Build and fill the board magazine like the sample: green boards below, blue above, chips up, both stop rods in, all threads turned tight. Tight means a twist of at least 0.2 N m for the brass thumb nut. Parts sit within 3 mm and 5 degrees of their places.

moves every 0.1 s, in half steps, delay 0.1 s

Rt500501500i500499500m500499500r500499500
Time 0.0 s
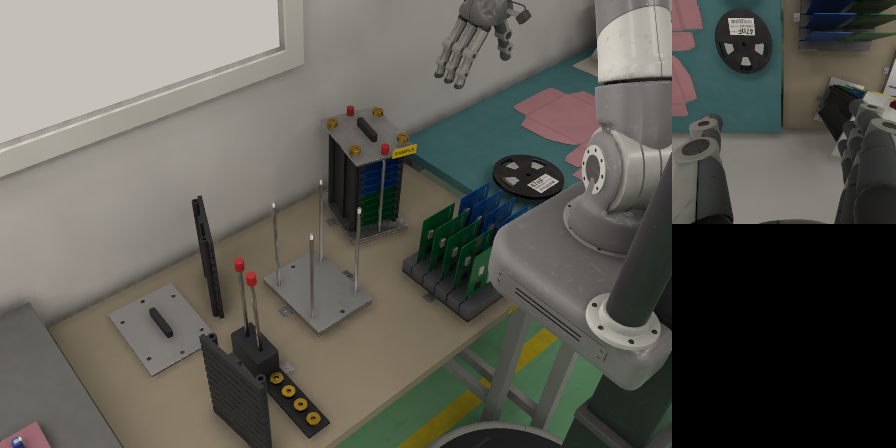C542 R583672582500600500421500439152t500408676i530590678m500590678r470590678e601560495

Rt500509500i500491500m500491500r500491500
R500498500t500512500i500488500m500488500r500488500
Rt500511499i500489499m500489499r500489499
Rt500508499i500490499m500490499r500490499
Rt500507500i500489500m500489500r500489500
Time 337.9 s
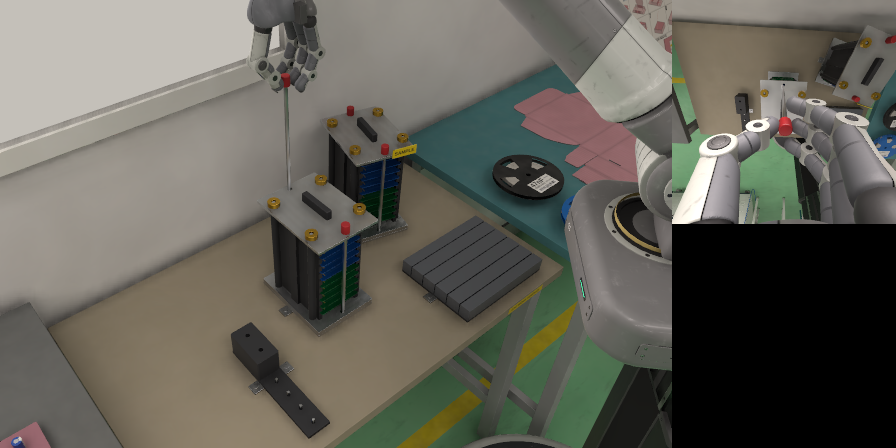C542 R480644511502600500577499564013t500482676i530511677m500519679r470512676e544556439

R500492500t500505499r500501501
Rt500504499i500501500m500492497
hold
Rt500503498i500502500m500493497r500501500
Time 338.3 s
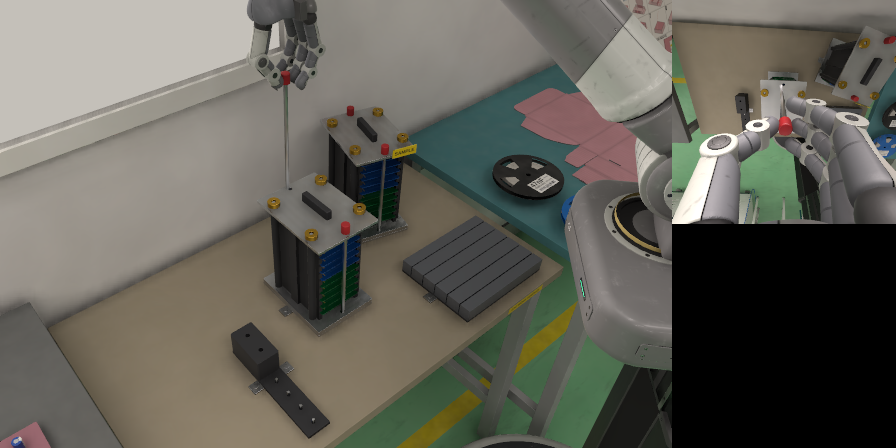C542 R480642511502600500577499564013t500482676i530511677m500519679r470513677e544556439

Rt500502499m500494498r500501500
Rm500495498r500502500
Rt500504498m500493498r500501500
Rt500507498i500499500m500492498r500499500
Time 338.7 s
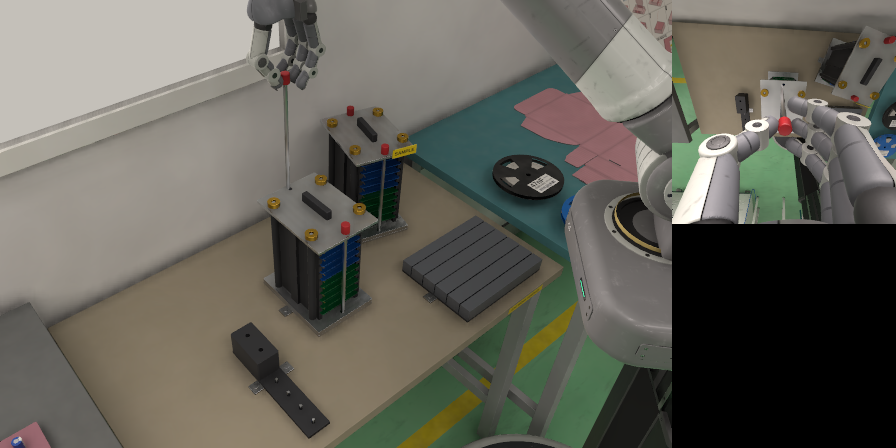C542 R480642511502600500577499564014t500481676i530513677m500519679r470514677e544556439

R500498500503500499500t500508497m500491497r500498499
Ri500498499
Rm500491497
R502500501501500498500t500506498i500499500m500492497r500499500
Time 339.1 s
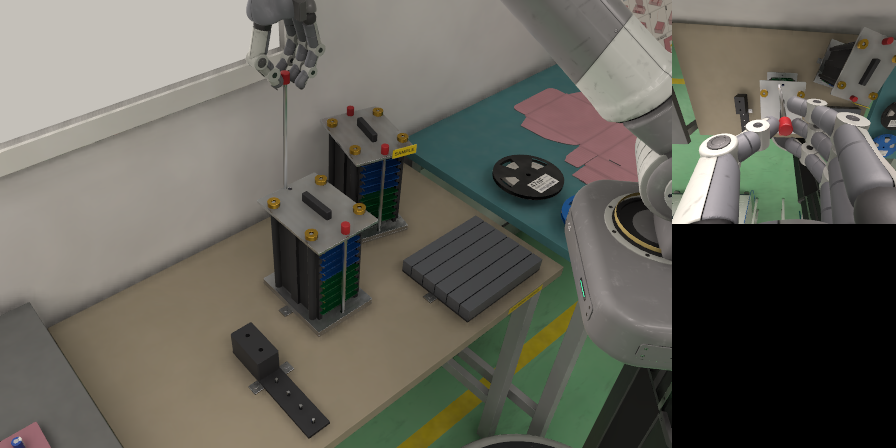C542 R480642511502600501577498564013t500482676i530512677m500519679r470513677e544555438

Rm500491497
R500500500501500498500
R501498498503500499500t500505498m500492497
Ri500501500r500501500
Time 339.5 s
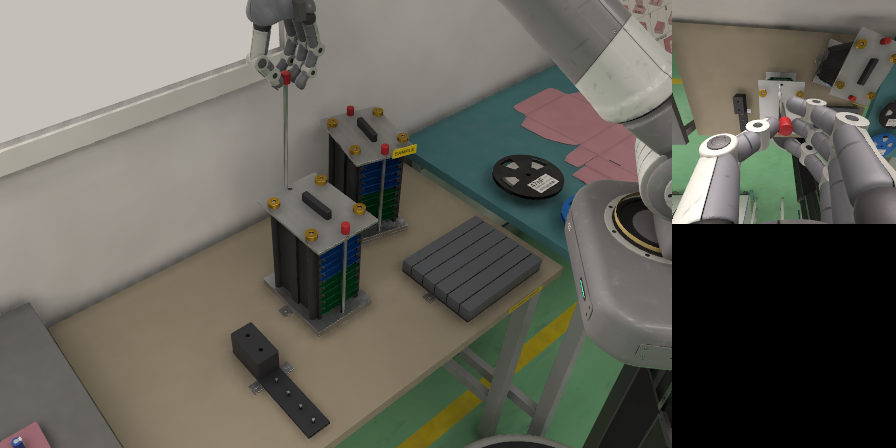C542 R480642511503600502577496564013t500482676i530511677m500519679r470512677e543556438

R500498500t500504498
R500500500501500498500
Rm500491497
Rt500506498i500499500r500499500
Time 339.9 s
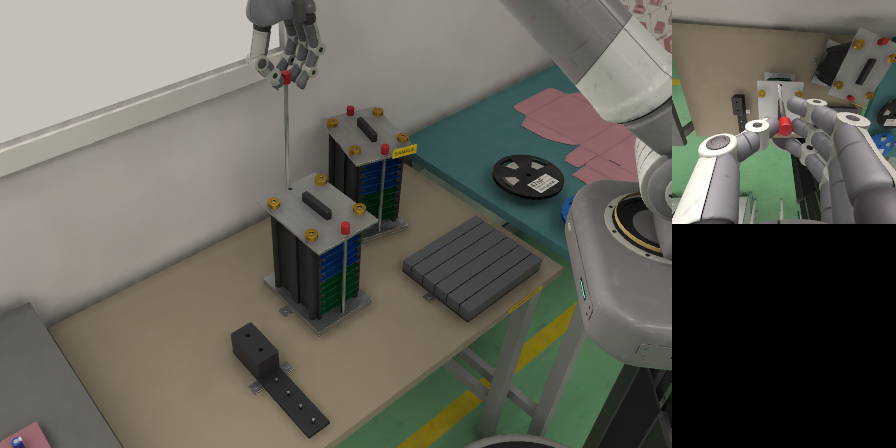C542 R480642511504600503577495564013t500482676i530512677m500519679r470513677e543556438

Rt500507498m500491497
hold
Rm500490497
Rm500491497
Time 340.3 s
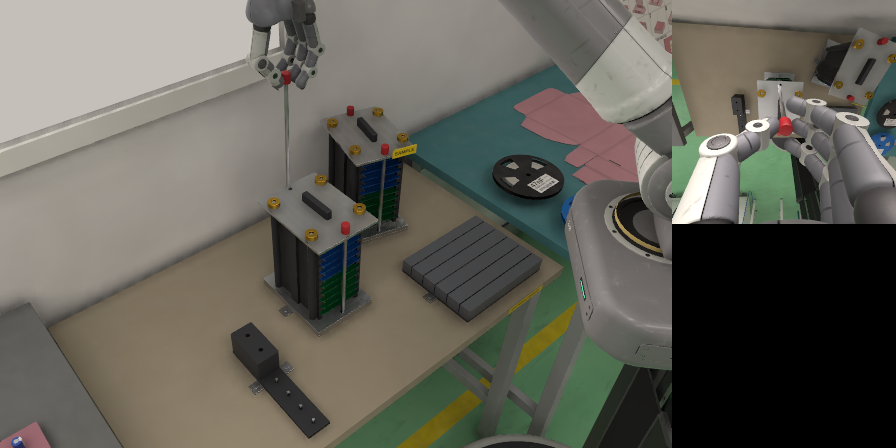C542 R480642511504600503577495564013t500482676i530511677m500519679r470512677e543556437

Rt500506498
Rt500505498i500501500m500492497r500501500
Rt500504498
R499500502501500498500
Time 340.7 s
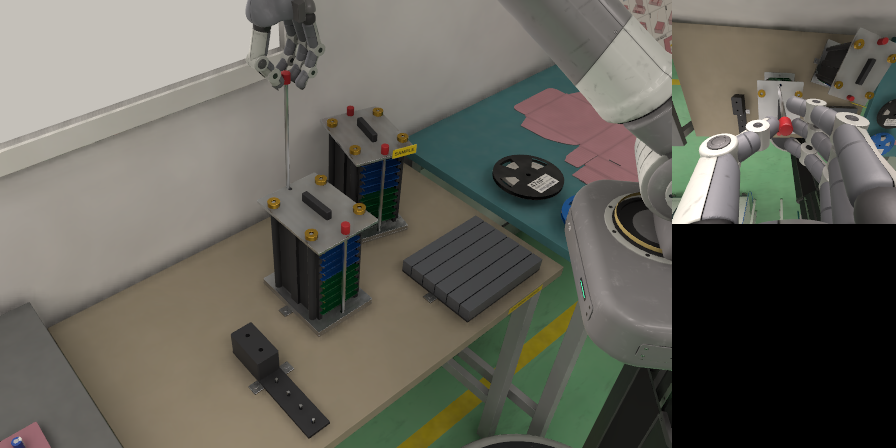C542 R480642511504600503577495564013t500482676i530511677m500519679r470512677e543556437

Rt500504499m500491497
R498498499501500498500t500506498i500499500
Rt500507498m500490497r500499500
R498498499499500497500
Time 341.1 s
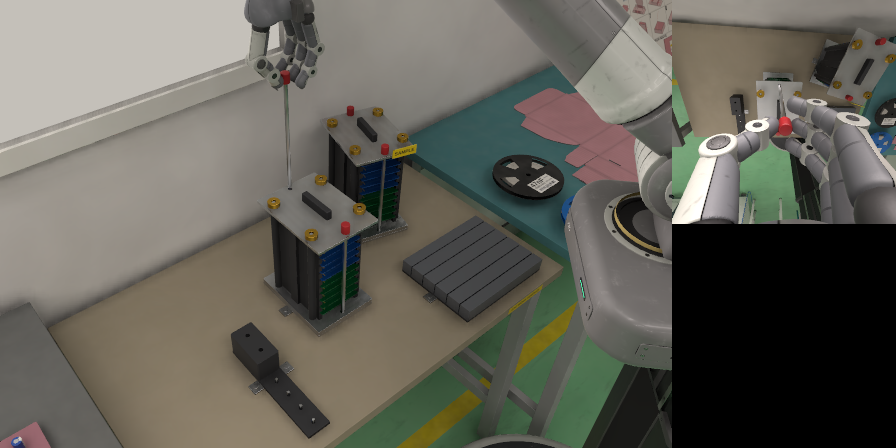C542 R480642511505600504577494564013t500482676i530512677m500518679r470513677e543556437

hold
Rt500505498m500491497
Ri500501500m500492497r500501500
Rt500504499r500501501
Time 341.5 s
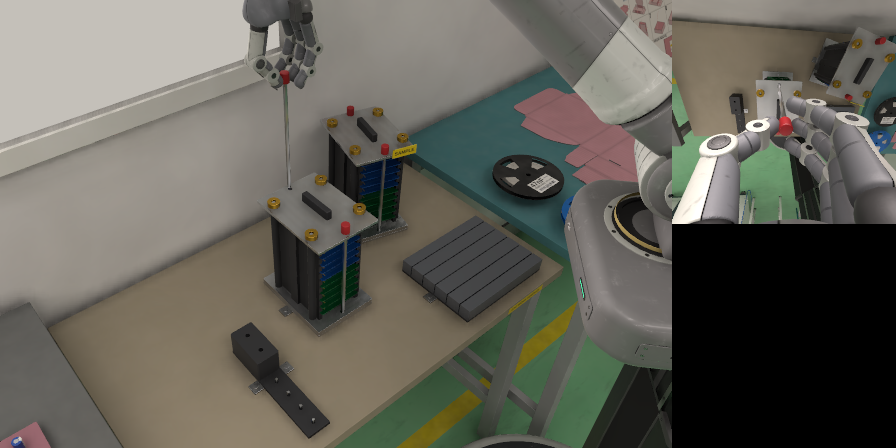C542 R480642511506600503576493564013t500482676i530511677m500519679r470512677e542557438

Rt500503499
hold
Rm500493498
Ri500501501r500501500
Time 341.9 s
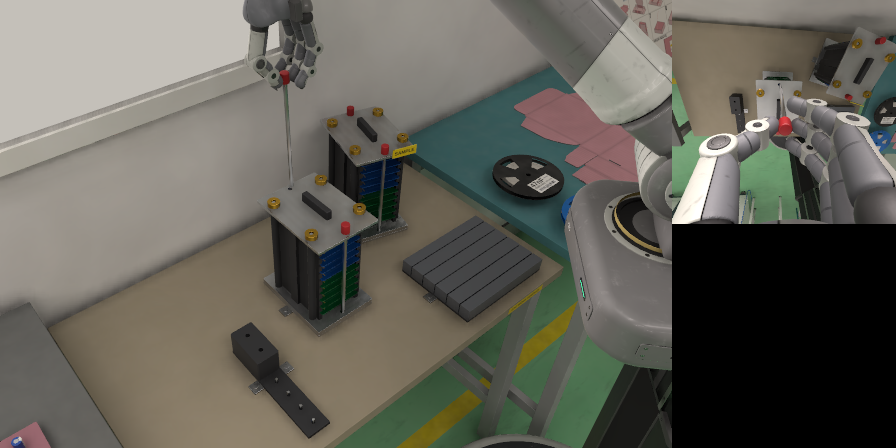C542 R480642511506600503576493564013t500482676i530512677m500519679r470513678e542557438

R501500498
R501500498502500501500t500503499
Rm500494498
R503500499502500501500
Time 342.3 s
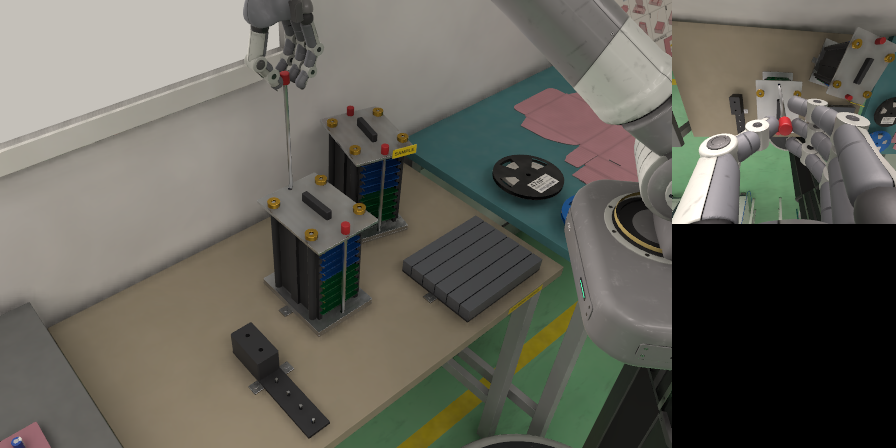C542 R480642511506600504577493564013t500482676i530513678m500519679r470514678e542557437

R502502501501500503500
hold
R500500500
R501502498
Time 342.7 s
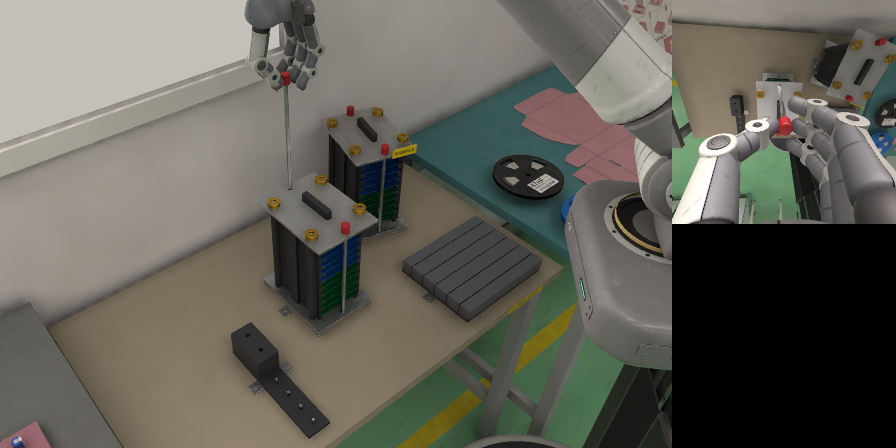C542 R480643511505600504577494564014t500482676i530513678m500519679r470514678e543556437

R501506498
R500506500
R500506500
R500506500
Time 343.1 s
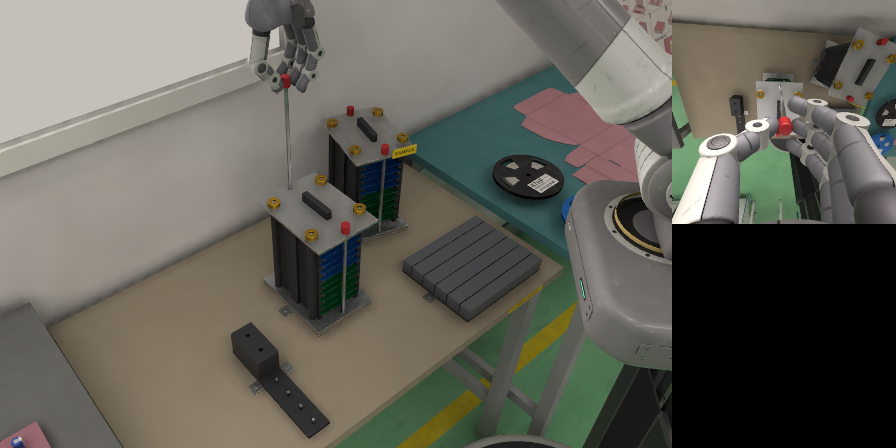C542 R480644511505600504577494564014t500482676i530513678m500519679r470514678e543556437

hold
hold
hold
R500506500
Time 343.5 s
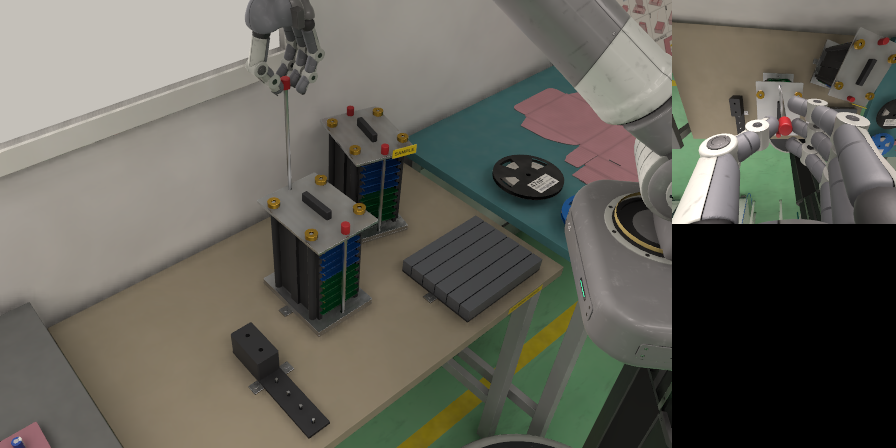C542 R480645511505600504577494564014t500482676i530513678m500519679r470514678e542556437

R500516500
R500532500
R500546500
R502562501
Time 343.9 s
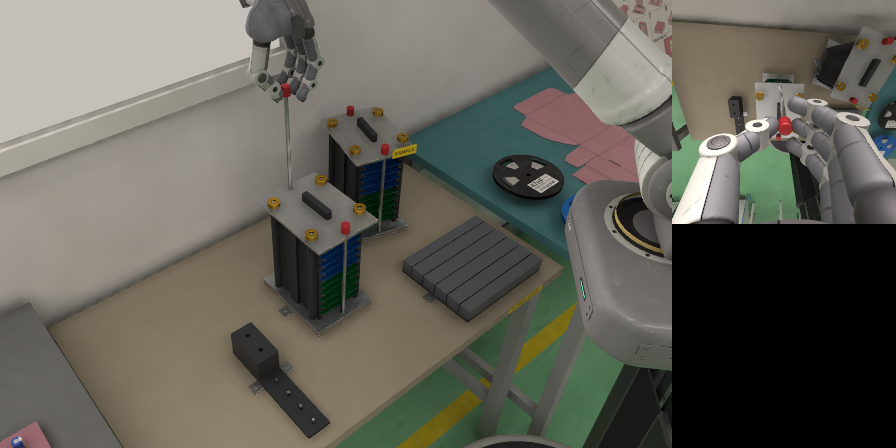C542 R480650511505600504577494564014t500482676i530513678m500519679r470514678e542557437

R502576501
R501584498
R499588497
R500586500
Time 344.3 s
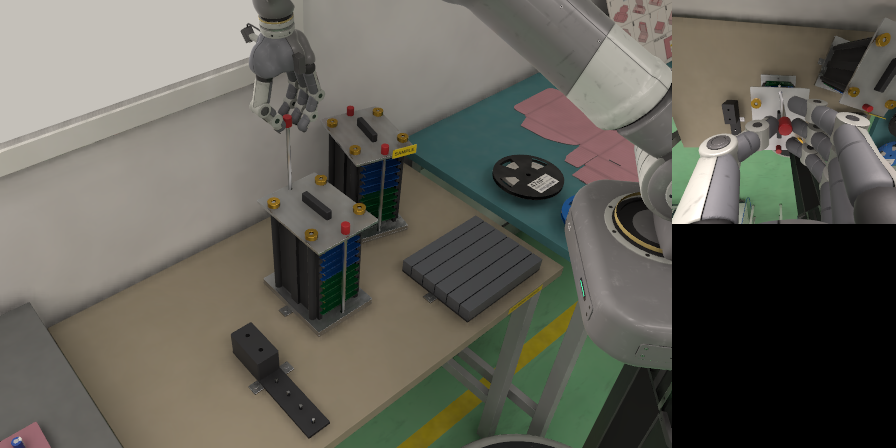C542 R480667511505600504577494564014t500482676i530513678m500519679r470514678e538563438

R502580501
R500566500
R501550498
R501534498
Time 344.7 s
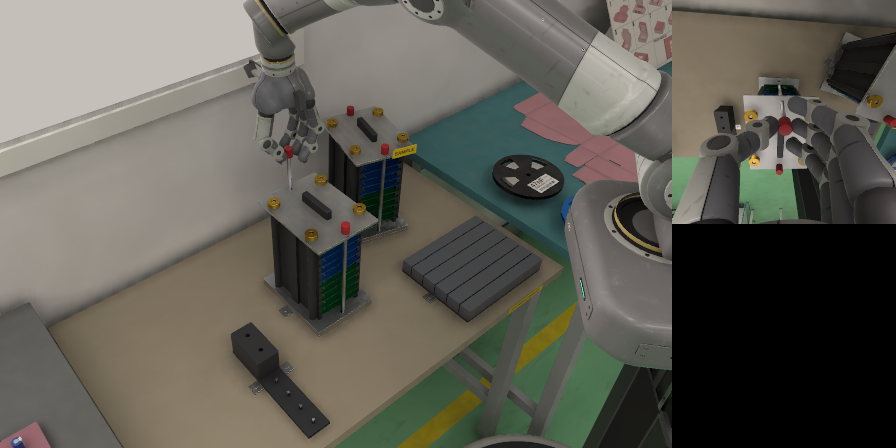C542 R480684511505600504577494564014t500482676i530513678m500519679r470514678e534570440

R501520498
hold
hold
R500498500
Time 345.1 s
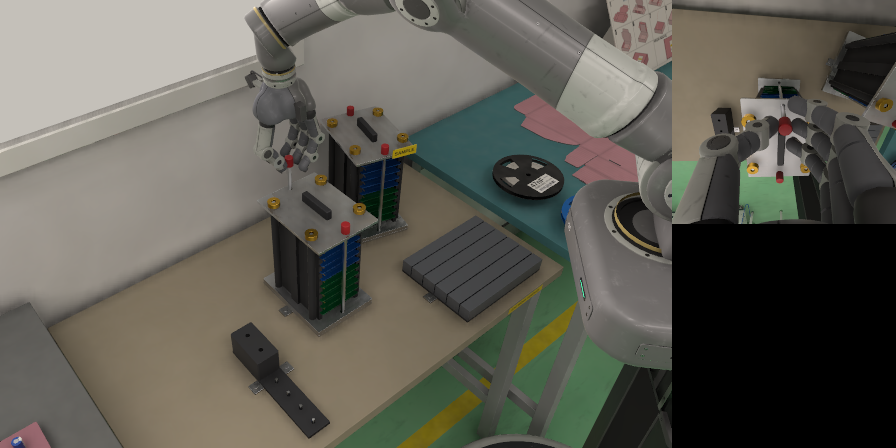C542 R480688511505600504577494564014t500482676i530513678m500519679r470514678e532572441

hold
R500500500
R500504500
R500512500
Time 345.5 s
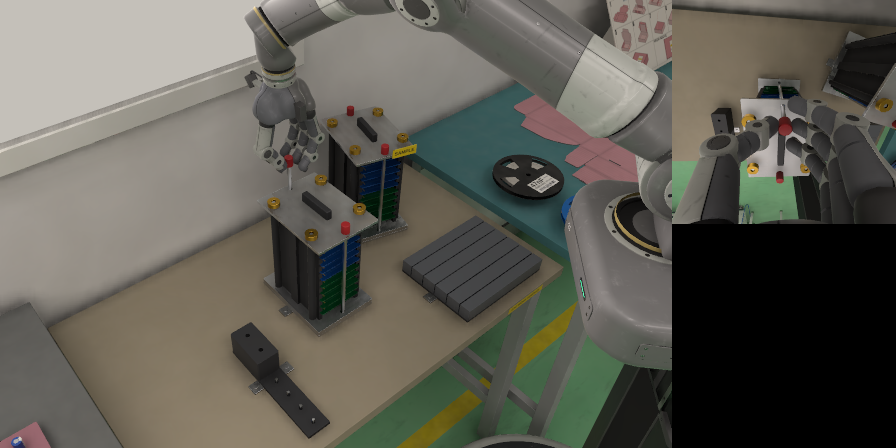C542 R480688511505600504577494564014t500482676i530513678m500519679r470514678e532572441

R502522501
R502530501
R500534500
R498534499
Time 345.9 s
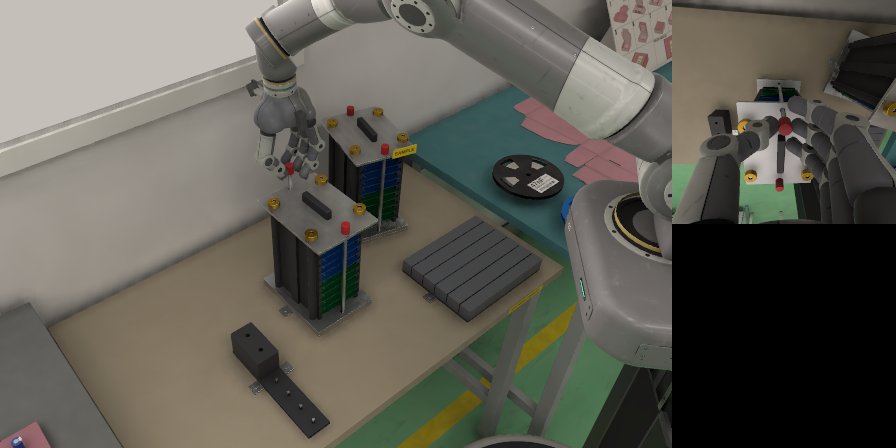C542 R480694511505600504577494564014t500482676i530513678m500519679r470514678e531575442

R500526500
R499514502
R500504500
hold
